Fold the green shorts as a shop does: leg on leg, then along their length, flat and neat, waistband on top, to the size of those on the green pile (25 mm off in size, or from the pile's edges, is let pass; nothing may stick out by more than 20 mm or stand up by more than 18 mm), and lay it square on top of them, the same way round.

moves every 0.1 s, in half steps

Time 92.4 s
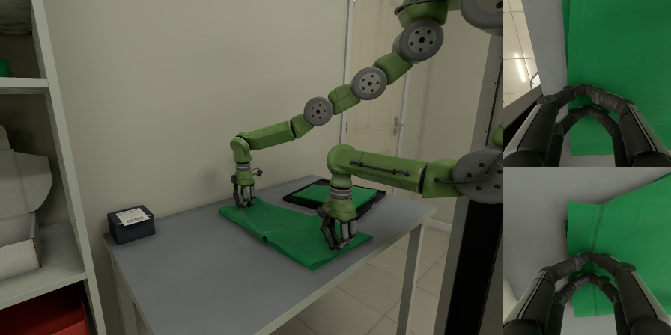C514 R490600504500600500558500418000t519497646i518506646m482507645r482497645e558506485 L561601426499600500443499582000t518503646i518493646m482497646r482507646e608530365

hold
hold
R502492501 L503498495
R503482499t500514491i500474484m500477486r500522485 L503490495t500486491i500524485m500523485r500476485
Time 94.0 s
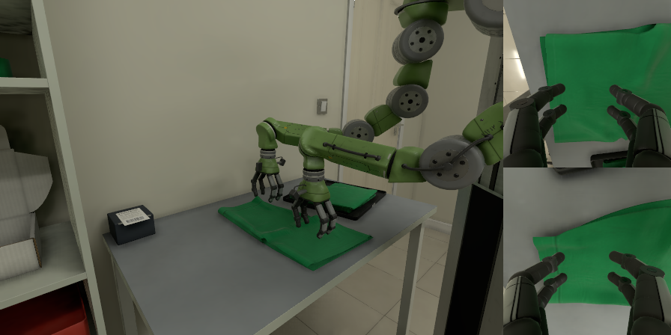C514 R513586494496600497564501423065t519459647i518541647m482541647r482459647e592527474 L544588431503600502442500582066t518541647i518459647m482459647r482541647e596527377

R570498469497492501500 L448496514503500499500
R567500469496492502500 L451498514503500499500
R563502472496494502500 L454498513503500499500
R563504472497494501500 L456498513503500499500
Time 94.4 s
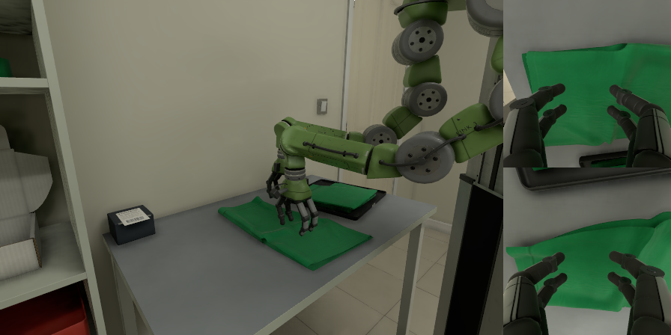C514 R529586487494600495569501427065t519459647i518541647m482541647r482459647e608531470 L531588435505600505442499582066t518541647i518459647m482459647r482541647e588526383

R562504470497494501500 L456500513503500499500
R560506472497494501500 L455502511503500499500
R559508474497494501500 L454504513503500499500
R560510472497494501500 L455504514503500499500
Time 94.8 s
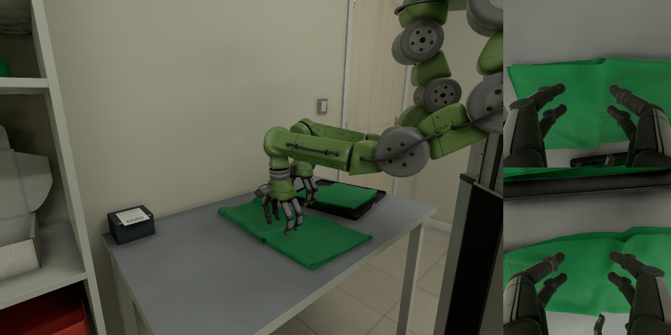C514 R543587481493599493572500430065t519459647i518541647m482541647r482459647e622532466 L520589438506600506442498582066t518541647i518459647m482459647r482541647e579524388

R560512472496494502500 L456506513503500499500
R559512474496494502500 L458508514
R550512477499494502500 L466508509503500499500
R535510482499496502500 L477506507
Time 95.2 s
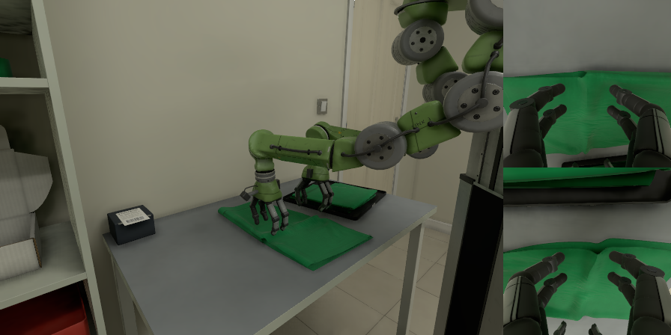C514 R555589475491599491575501434065t519459647i518541647m482541647r482459647e635532463 L511590441508599508443498582066t518541647i518459647m482459647r482541647e570521393

R518504490 L489502502
hold
L501500498
hold
hold
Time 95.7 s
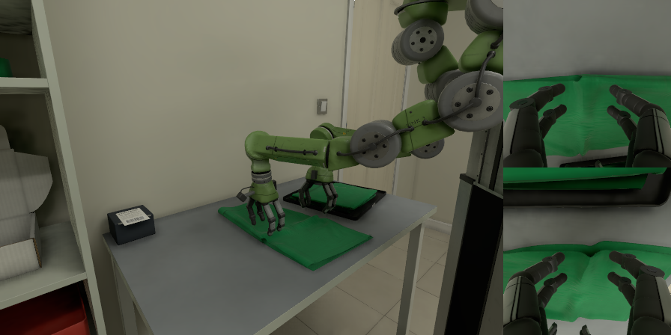C514 R557590474491599490575500434065t519459647i518541647m482541647r482459647e638532462 L510591441508599508442498582066t518541647i518459647m482459647r482541647e569520393

R503504499500498500500 L501502498
R504510500501496498500 L497508498
R504516500501496498500 L495514497
R504520500500496500500 L495516497
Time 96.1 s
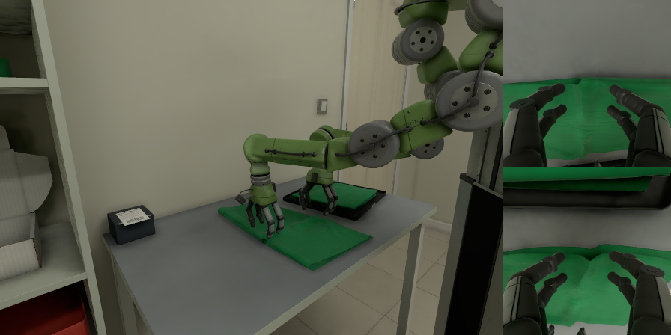C514 R557592474492599490577500436065t519459647i518541647m482541647r482459647e637532462 L509593441508599508443498582066t518541647i518459647m482459647r482541647e568521394

R504520500 L497516498
R503518499500498500500 L498516499
R501518498 L503516499
R499516497 L504514500
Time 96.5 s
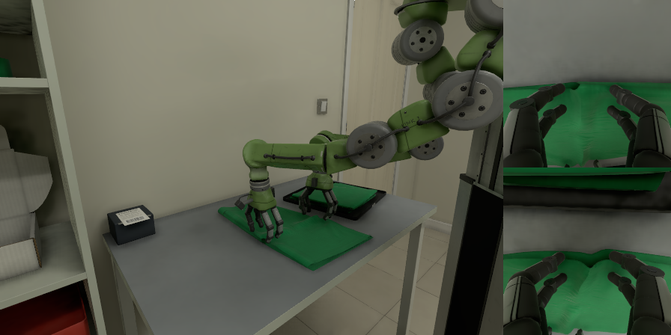C514 R557597475492599490578500437065t519459647i518541647m482541647r482459647e637533462 L508597441508599508442498582066t518541647i518459647m482459647r482541647e567521394

R498510496 L504512500
R499506497 L504508500
R499504497
hold
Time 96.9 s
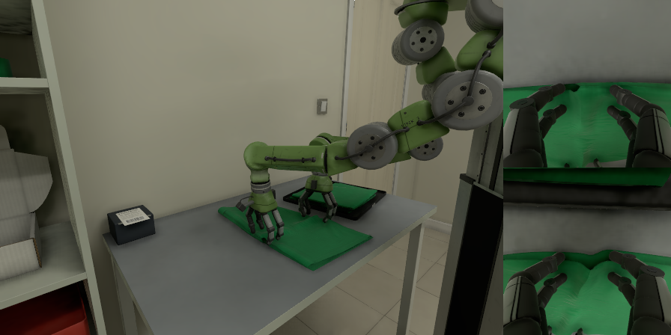C514 R557599474492599490578500437065t519459647i518541647m482541647r482459647e637533463 L509599442507599508443497582066t518541647i518459647m482459647r482541647e567522394

R501498498
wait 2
R501500498 L501502498
R501502498 L501504498
R501504498
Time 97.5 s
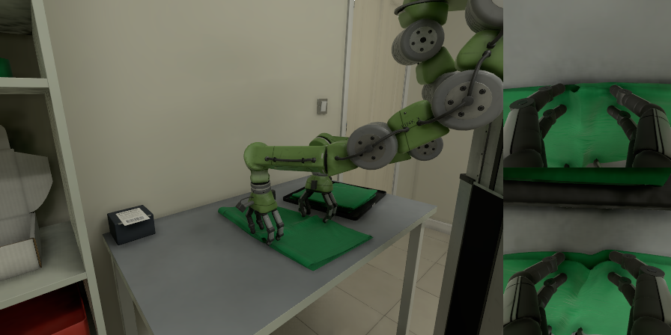C514 R557599474492599490578500437065t519459647i518541647m482541647r482459647e637534463 L509599442507599508443497582066t518541647i518459647m482459647r482541647e567522394

R501504498
R501504498 L501502498t501501499
L503504499
R501502498 L503506499
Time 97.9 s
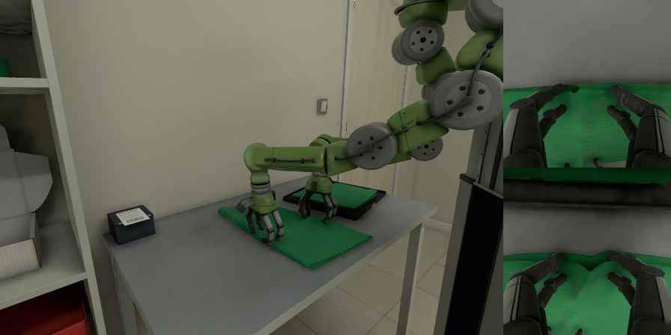C514 R557600474492599490578500437065t519459647i518541647m482541647r482459647e637534463 L509599442507599509443497582066t519541646i518459647m482459647r482541647e567522394

R501504498 L501506498
R501504498 L501506498t500500501
R501504498
hold
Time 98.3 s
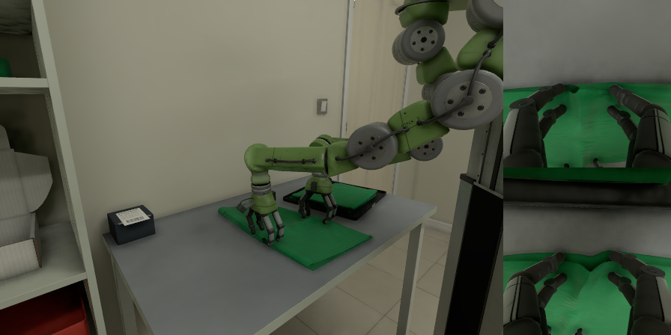C514 R557600474492599490578500437066t519459647i518541646m482541647r482459647e637534463 L509600442507599509443497582066t518541646i518459647m482459647r482541647e567522394

Lt500501501
R501504498t500499500
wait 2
Rt500503500i500497500m500497500r500503500 Lt500498501i500503500m500503500r500497500
Rt500505500i500495500m500495500r500505500 Lt500495500i500505500m500505500r500495500
hold
Rt500505500m500495500r500505500 L502506497t500495500i500505500m500505500r500495500
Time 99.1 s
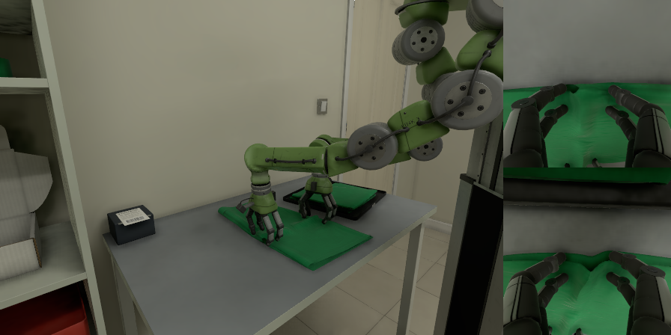C514 R557600474492599490578500437063t519462647i518541646m482538647r482462647e636534463 L509600442507599509443496582061t518539647i518462647m482462647r482537647e567522394

Rt500505500m500495500r500505500 Lt501495500i500505500m500505500r500495500
Rt500505500i500495500m500495500r500505500 Li500505500m500505500r500495500
Rt500505500i500499500m500495500r500505500 Lt501495500i500505500m500505500r500495500
Rt500505500m500495500r500505500 L502506497t500495500i500505500m500505500r500495500
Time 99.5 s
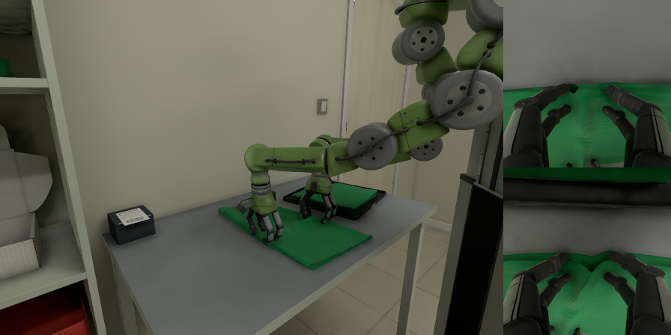C514 R557600474492599490578500437060t519464647i518540646m482534647r482466647e636534463 L509600442507599509443497582054t518536647i518465647m482466647r482533647e567522394

Rt500506500m500495500r500505500 Lt500495500i500506500m500505500r500494500
Rm500495500r500506500 Lt500495500m500506500r500494500
Rt500506500i500500501m500495500r500506500 Lt500495500i500506500m500506500r500494500
R504504498t500506500m500495500r500506500 Lt500495500i500506500m500506500r500494500
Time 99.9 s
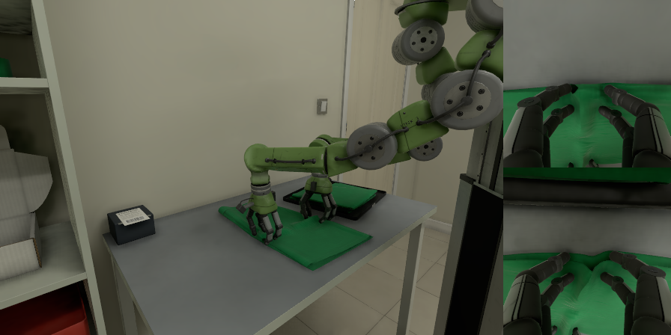C514 R556600474492599490578500437058t519468647i518542646m482528647r482472647e637534463 L509600442507599509443497582047t518532647i518470647m482473647r482526647e567522394

Rt500506499m500494499r500506499 Lt500495500i500506500m500506500r500494500
Rt500507499m500494500r500506500 Lt501500500i500506500m500506500r500494500
Rm500495500r500506500 L503504495i500506500m500506500r500494500
Rt500505500m500495500r500505500 Li500507500m500506500r500494500
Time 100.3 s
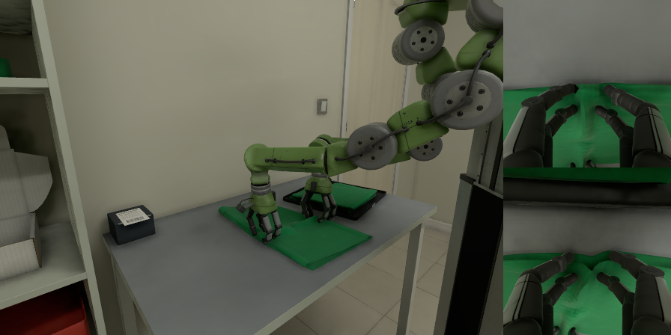C514 R557600474492599490578500437050t519475647i518541647m482522647r482478647e636534463 L509600442507599509443497582042t518533647i518475647m482478647r482520647e567522394

Rt500505500m500495500r500506500 Li500507499m500507499r500494499
Rt500505500i500501500m500495500r500506500 Li500507499m500507499r500494499
Rt500505500m500495500r500506500 Lt500499500i500507499m500507499r500494500
Rt500506500m500495500r500506500 L501504498i500506500m500506500r500495500
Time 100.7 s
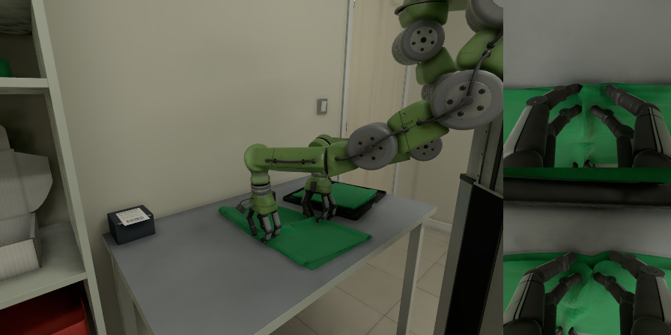C514 R556600474492599490578500437047t519478647i518542647m482517647r482484647e636534463 L509600442507599509443497582036t518533647i518481647m482485647r482513647e567522394

Rt500506500m500494500r500506500 Li500506500m500505500r500495500
R505506496t500507499m500494500r500507499 Li500506500m500506500r500494500
Rt500501499m500494499r500507499 L504506498i500507499m500506499
Rm500494499r500507499 Li500507499m500507499r500494499
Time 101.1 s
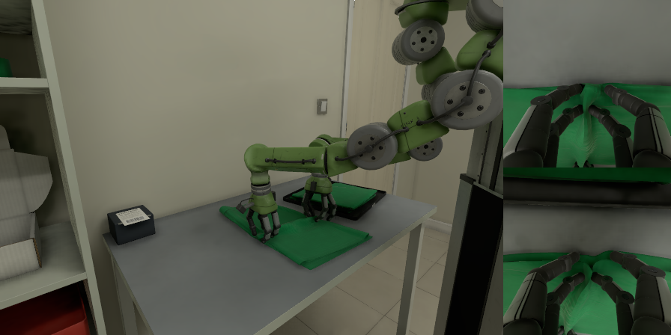C514 R556600474492599491578500437044t519482647i518542647m482512647r482489647e636534463 L509600442507599509442497582033t518533647i518485648m482489647r482509648e567522394

Rm500494499r500506499 L501504498i500507499m500507499r500492499
Rm500494500r500507499 L501504498i500507499m500507499
Rm500494499r500507499 Li500507499m500503499r500496498
Rm500493499r500503499 Li500507499
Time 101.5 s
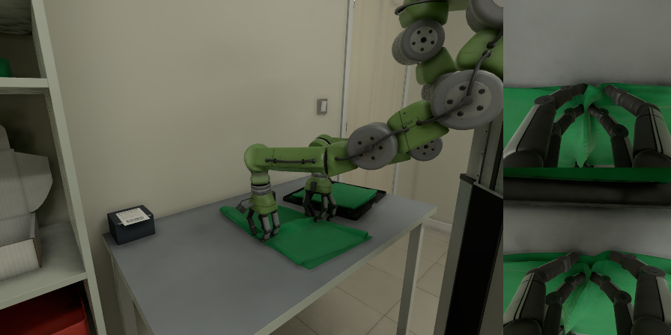C514 R557600474492599490578500437044t519481647i518541646m482510648r482491648e636534463 L509600442507599509442497582028t518533647i518489648m482490648r482508649e567522394

Rt500504499i500493500m500490496r500510496 Li500507499
Rt500514494i500477496m500477487r500524487 Li500507499
Rt500523489i500463490m500465477r500536477 L501506498i500508499r500496499
Rt500522489i500463488m500462474r500540473 Li500508499
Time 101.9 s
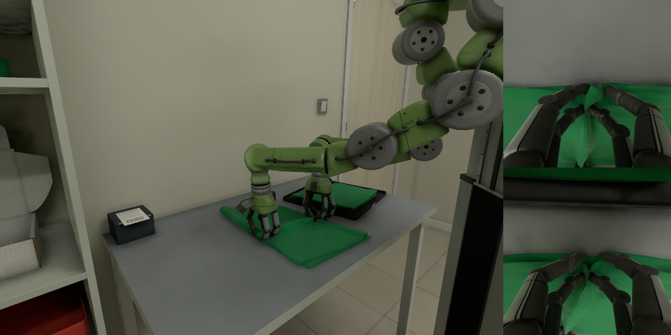C514 R557600474492599490578500437012t519494641i518522643m482508647r482491648e636534463 L509600442507599509442497582025t518533647i518492648m482491648r482509648e567522394

Rt500514493i500477491m500460473r500542472 Lt500494499i500511495m500511495r500489495
R500500500500500500500t500486509i500510507m500498500r500503499 L500500500500500500500t500483496i500524486m500524487r500475486
Rt500489509i500507507 Lt500473491i500534476m500536477r500464476
Rt500492507i500505505m500498499 Lt500475491i500531477m500539474r500460473
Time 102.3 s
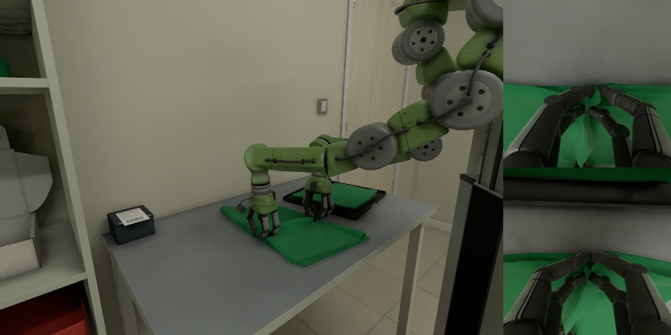C514 R556600474492599490578500437009t519492645i518517645m482509648r482491648e636534463 L509600442507599509442497582003t518524645i518505642m482492647r482508647e567522394

Rt500501502i500498502 Lt500479492i500526481m500540474
Rt500504501i500496501
Rt500505500i500495500 Lr500459473
Ri500492500m500499499r500500499 Lt500479492
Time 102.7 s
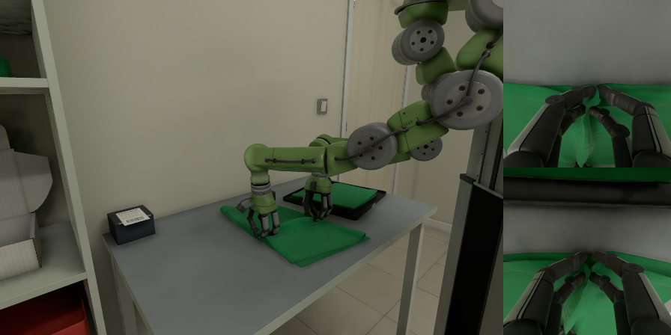C514 R556600474492599490578500437007t519493647i518516647m482509648r482491648e636534463 L509600442507599509442497582001t518523645i518506642m482492647r482509648e567522394

R504500498t500491499i500499499m500505498r500494498
R508494498497502501500t500483499i500507500m500512499r500487498
R508490498496502502500t500475498i500514500m500520499r500481499 Li500526480m500540473r500458472
R506490499498502503500t500481499i500518500m500519500r500481500
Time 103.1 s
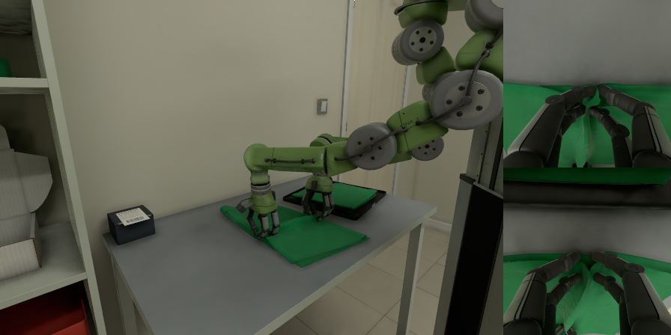C514 R557599474491599489577500437024t518478646i518518647m482519646r482480646e638533462 L509600442507599509442497582001t518523645i518506642m482492647r482509648e567522394

R503494499499502502500t500485500i500519499m500518500r500483500
R503498499499502502500t500488501i500518500m500515501r500485501
R500498500499502502500i500512500
R501498498497502501500m500506500r500494500
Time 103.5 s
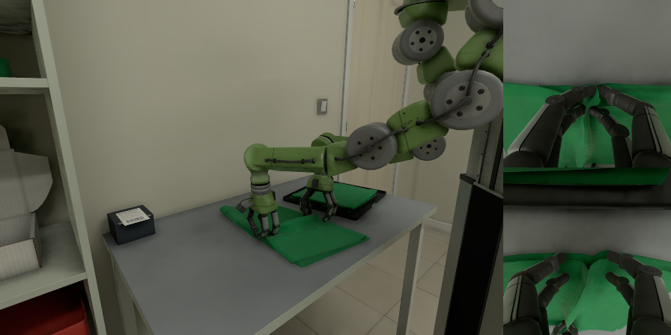C514 R557598474489599488576500435062t518461646i518539647m482539647r482461647e639533462 L509600442507599509442497582001t518523645i518506642m482492647r482509648e567522394

hold
R501500498499500502500
R501500498499502502500
hold
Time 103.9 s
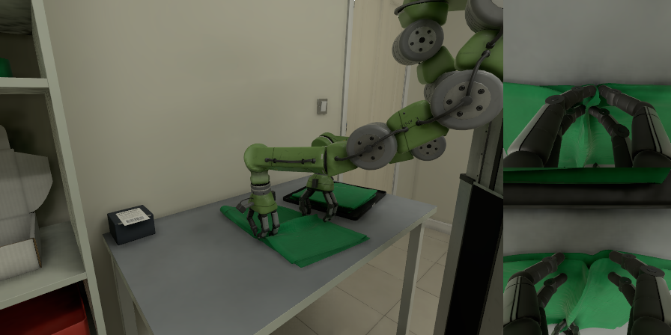C514 R557598474488598486576500435065t518459647i518541647m482541647r482459646e639533461 L509600442507599509442497582001t518523645i518506642m482492647r482509648e567522394

hold
R502500501499500502500
R502500501499502502500
hold
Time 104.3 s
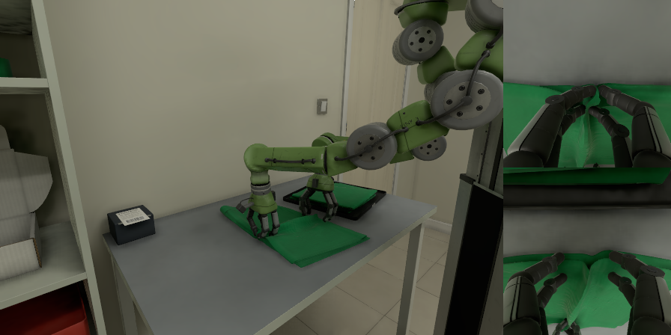C514 R557598474488598486575500434065t518459647i518541647m482541647r482459646e639533461 L509600442507599509442497582001t518523645i518506642m482492647r482509648e567522394

hold
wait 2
R501500498499500502500
hold
hold
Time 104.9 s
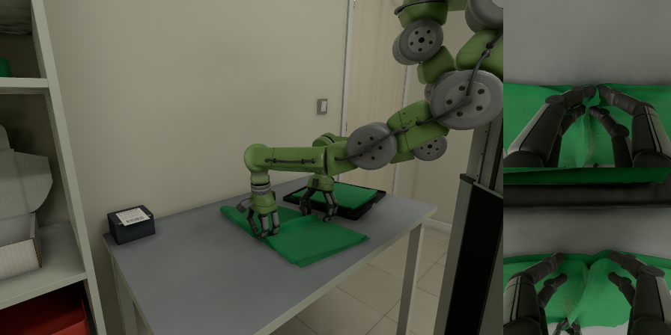C514 R557598474487598485575500434065t518459647i518541647m482541647r482459646e639533461 L509600442507599509442497582001t518523645i518506642m482492647r482509648e567522394

hold
R501500498500502500500
R499502497
R498502496
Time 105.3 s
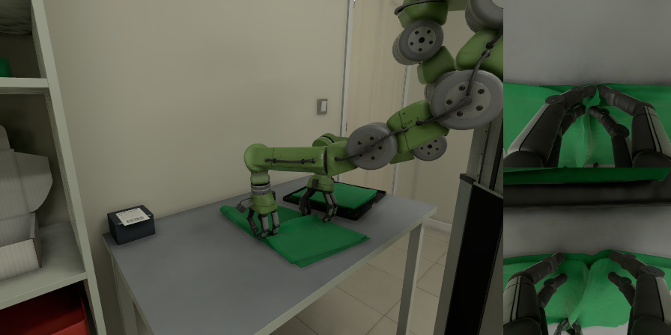C514 R557599474487598485574500433065t518459647i518541647m482541647r482459646e639533461 L509600442507599509442497582001t518523645i518506642m482492647r482509648e567522394

R498502496
R499502497
R498500496
R498500496
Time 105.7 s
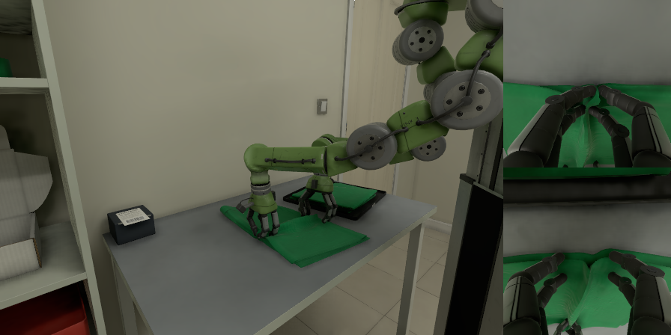C514 R556599474487598485574500433065t518459647i518541647m482541647r482459646e639534461 L509600442507599509442497582001t518523645i518506642m482492647r482509648e567522394

R498500496
R496498495
R496498495
R496498495
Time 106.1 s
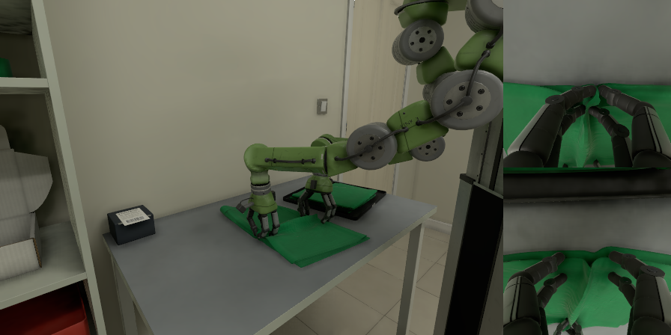C514 R556599473487598485574500433065t518459647i518541647m482541647r482459646e638534462 L509600442507599509442497582001t518523645i518506642m482492647r482509648e567522394

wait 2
R501500498
hold
R501502498
R499504497
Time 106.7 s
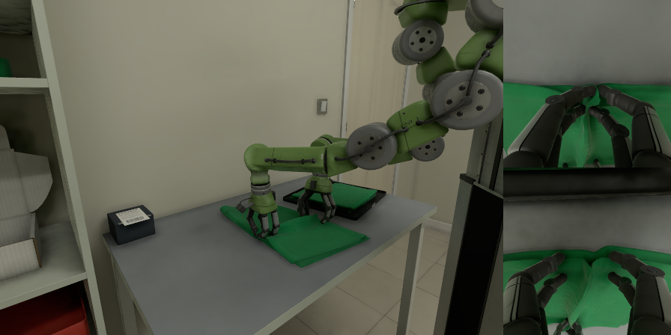C514 R555600473487598485574500433065t518459647i518541647m482541647r482459646e638534462 L509600442507599509442497582001t518523645i518506642m482492647r482509648e567522394

R499506497
R499508497
hold
R502508497
hold
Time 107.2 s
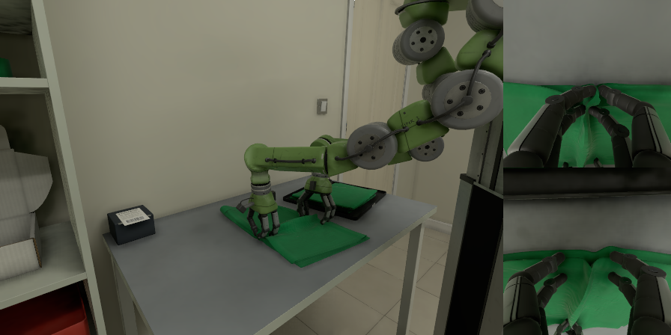C514 R555600473487598486574500433066t519460646i518541646m482541647r482459646e637534462 L509600442507599509442497582001t518523645i518506642m482492647r482509648e567522394

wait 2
R502506497t500499500i500499501
Rt500499501
hold
R501506498
hold
Ri500499501m500499500r500501500
Rt500506500i500493500m500494500r500506500
Rt500511500i500488500m500488500r500512500
Rt500512500m500488500r500512500
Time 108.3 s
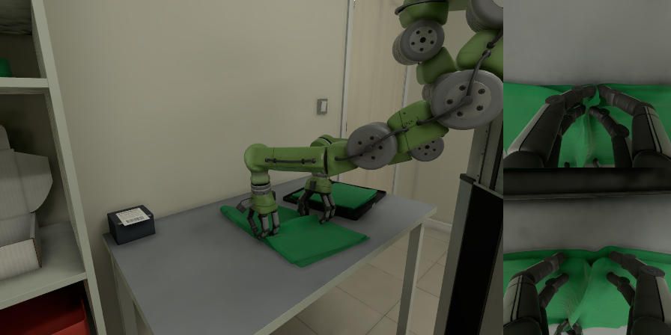C514 R555600473487598486574500433062t519462647i518540647m482536647r482464647e637534462 L509600442507599509442497582001t518523645i518506642m482492647r482509648e567522394

Rt500501499i500497500m500488500r500512500
Rt500497499i500502500m500488500r500512500
Rt500503499i500498500m500498500r500502500
R504508498t500515498i500483498m500487496r500512496
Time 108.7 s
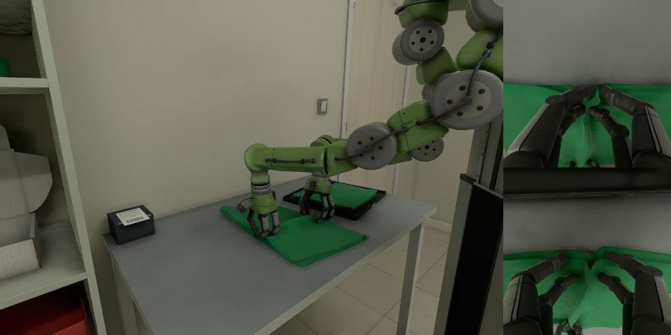C514 R555600473487598486574500433057t519464646i518537646m482524647r482477647e637534462 L509600442507599509442497582001t518523645i518506642m482492647r482509648e567522394

Rt500525494i500468492m500476489r500524489
R504508498t500531490i500459486m500467484r500532484
Rt500525491i500465486m500473487r500527487
R501504498t500516494i500479491m500477489r500524489
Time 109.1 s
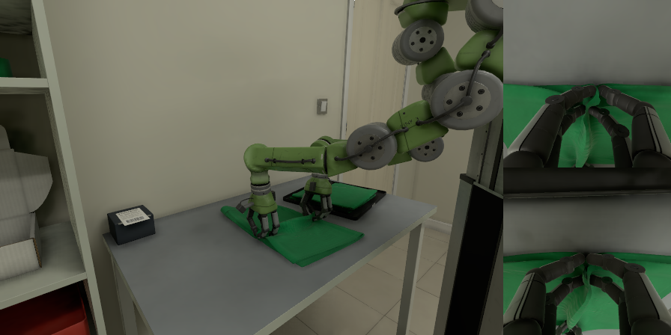C514 R555601473487598485574500433000t519491640i518506638m482508640r482491640e637534462 L509600442507599509442497582001t518523645i518506642m482492647r482509648e567522394

R501504498t500512497i500486495m500477490r500524490
R502506497t500510497i500488496m500478490r500522490
R502508497t500508498i500490497m500481492r500519492
Rt500505499i500494499m500485494r500515494
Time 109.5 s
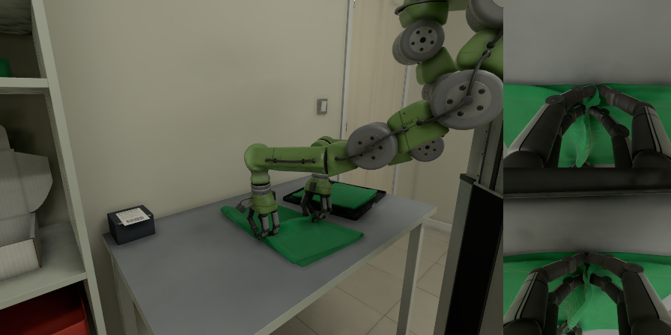C514 R555601473486598486574500433000t519492642i518507640m482509643r482491643e637534462 L509600442507599509442497582001t518523645i518506642m482492647r482509648e567522394

Rt500501501i500499501m500490497r500510497
Rt500499502i500502503m500494499r500507499
Rt500497503i500504503m500496500r500504500
Rt500496503i500505503m500498500r500503500
R505508496t500495503i500505502m500498500r500502500
Rt500494503i500506502m500499500r500501500
Ri500506503m500500501
Ri500507503r500500501
Rt500494504m500500501
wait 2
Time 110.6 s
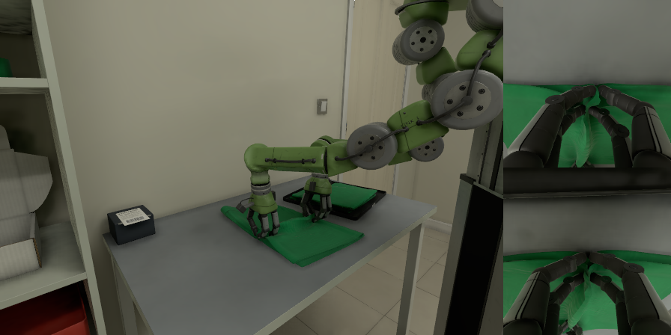C514 R555601473487598486574501433003t519492643i518512644m482510646r482490646e637534462 L509600442507599509442497582001t518523645i518506642m482492647r482509648e567522394

R505508496
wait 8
Rt500497502i500501501m500496499r500504499
R502508497t500505498i500490496m500485493r500516493
Rt499513494i500478490m500473485r500527485
R504506498t499519490i500471484m500466478r500534478
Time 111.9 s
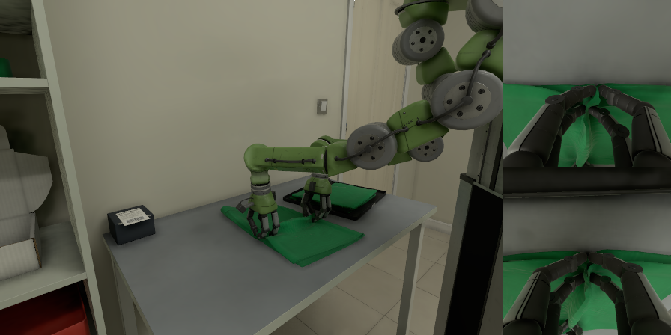C514 R554601473487598486574501433000t519493643i518509643m482509646r482492646e637534462 L509600442507599509442497582001t518523645i518506642m482492647r482509648e567522394

R505506496
Rt500518490
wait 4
R505502496 L501496498
R505496496 L501490498
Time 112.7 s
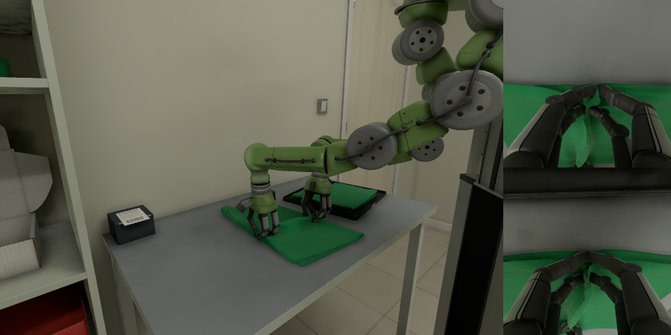C514 R555601473487598486574500433000t519493643i518509644m482509646r482492646e638534462 L509599442507599509442497582001t518523645i518506642m482492648r482509648e567522394

R504488498 L501482498
R502480497i500473484 L501476498
R502472497 L501470498i500527480
R503466499 L504468498
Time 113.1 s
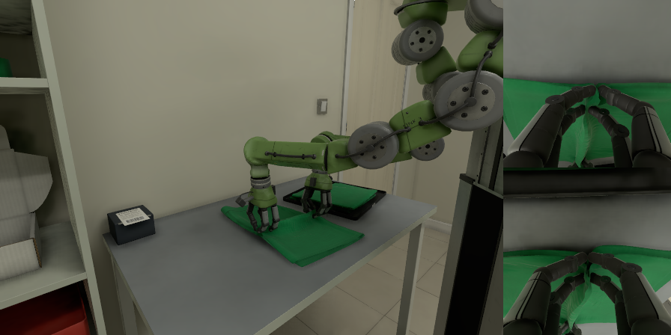C514 R555596472487598485574500433000t519493643i518509644m482509646r482492646e638534462 L509594442507599509442497582001t518523645i518506643m482492648r482509648e568521394

R503464499 L501464498
R501466498 L501466498
R499470497 L501470498
R500476500 L501476498
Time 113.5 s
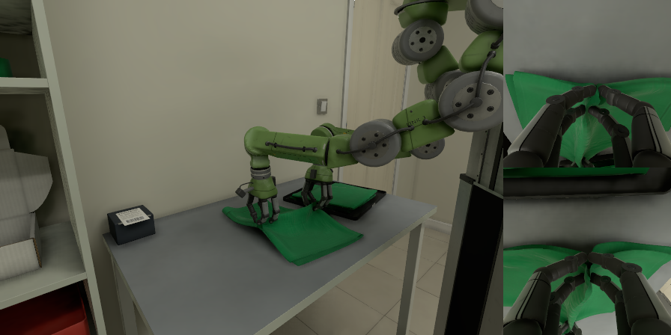C514 R555590472487598485574500433000t519493643i518509644m482509646r482492646e638532462 L509588442507599509442497582001t518523645i518506643m482492648r482509648e568520393

R500480500 L501480498
R503486499 L500484500
hold
R501498498
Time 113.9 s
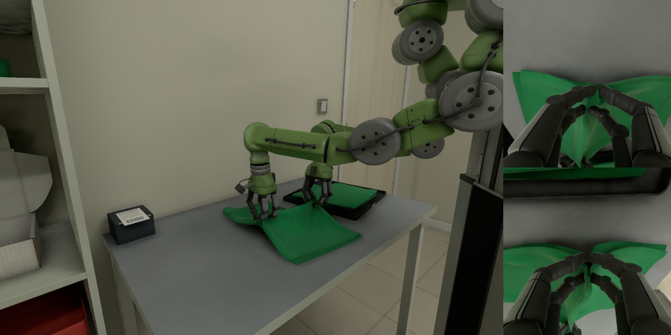C514 R555587472487598485574500433000t519494643i518509644m482509646r482492646e638532462 L509585442507599509442497582001t518523645i518506643m482492648r482509648e568519393

R501498498
hold
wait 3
R501490498503502499500 L504490498499498502500
R501480498504504498500 L504482498501494503500
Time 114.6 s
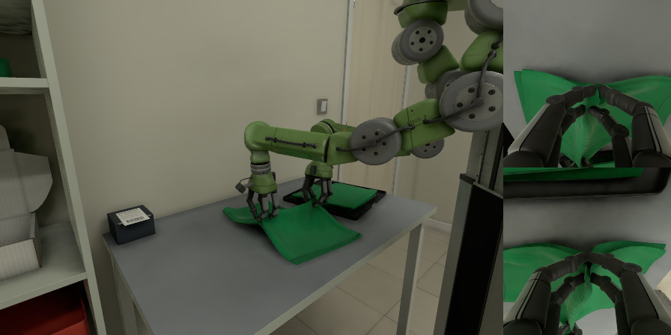C514 R555585472487598486574500432000t519494643i518509644m482509646r482492646e638532462 L509584442506599508441497581001t518523645i518506643m482492648r482509648e569519393

R500470500506506499500 L501474498501490503500
R500462500508508498500 L501468498501488503500
R498452503511510498500 L502456501501486506500
R497446505514510497500 L503450499500484507500
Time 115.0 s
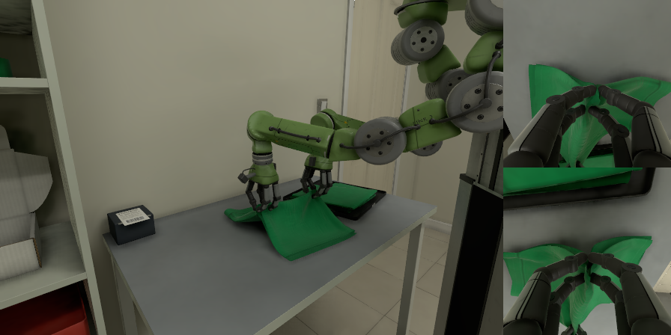C514 R554577473488599494569504428000t519494643i518509644m482509646r482492646e637530463 L509576442502599510434494575001t518523645i518506643m482492648r482509648e570519392

R495442508515506498500 L502446501502484508500
R494442510514504500500 L502446501502486508500
R494444510514502500500 L501446503502488508500
R491446513515498502500 L498448506504490509500
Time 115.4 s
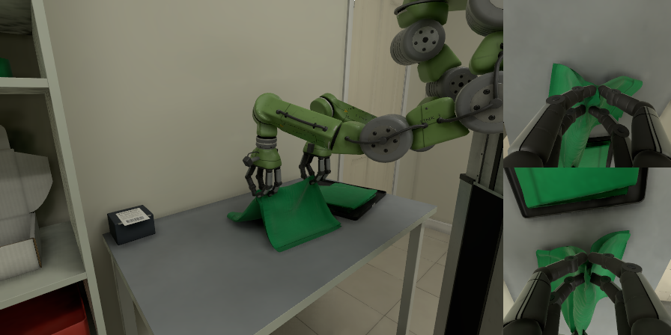C514 R552564476488599505567512427000t519494643i518509644m482509645r482492646e633527464 L508564443494599511427488567001t518523645i518506643m482492648r482509648e573517392

R489446517517496504500 L496448510507492512500
R487448520519496503500 L494446510509492513500
R483448523519494503500 L492446512509492513500
R480448523518494505500 L491448513509492513500
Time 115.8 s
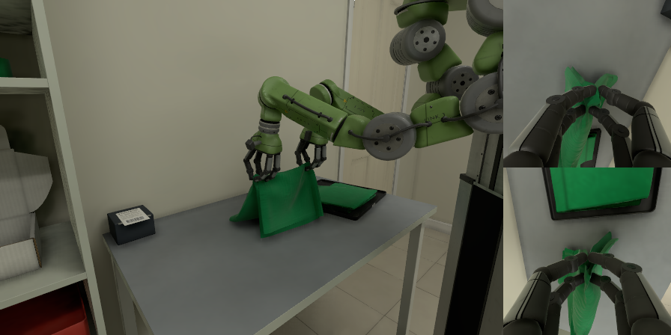C514 R549553481484597518570524432000t519494643i518509644m482509645r482491646e630523465 L506553446484597517425477562001t518523645i518506643m482493647r482509648e575516391

R481450526517494504500 L490450515509494513500
R480452528517492504500 L490450515509492513500
R479452529516492505500 L489450517509490513500
R476452530513492506500 L489452517507490512500
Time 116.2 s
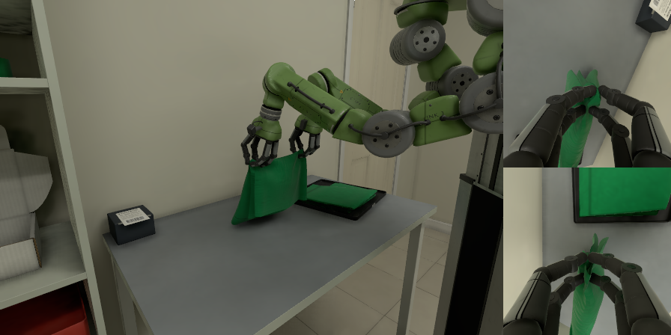C514 R543542488480594528572533440000t519494643i518509644m482508645r482491646e625519465 L503542450474594522423467555001t518523645i518506643m482493647r482509648e575515392

R475454532510492506500 L488454519508490510500
R473456535510490506500 L488456519508490510500
R472456537511488509500 L487456520508490510500
R470456536510488511500 L486458522509488508500
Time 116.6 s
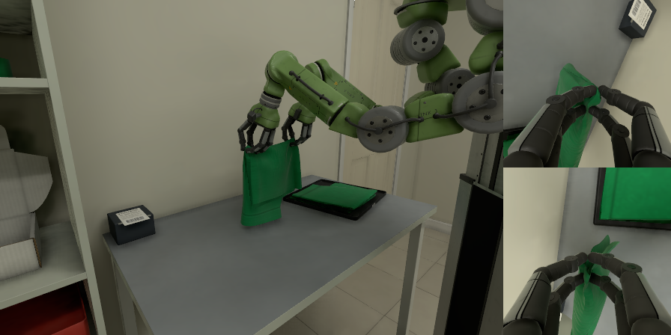C514 R536533496472590533575542448000t519494643i518509644m482508645r482491646e619517466 L500533455466591525422458547001t518523645i518506643m482493647r482509648e573513395

R474464533505490510500 L487464520507490507500m500540473
R477470528504492509500 L489470517506492506500
R483478520503492507500 L492478512504494505500
R490484512502494504500 L496484507504494505500
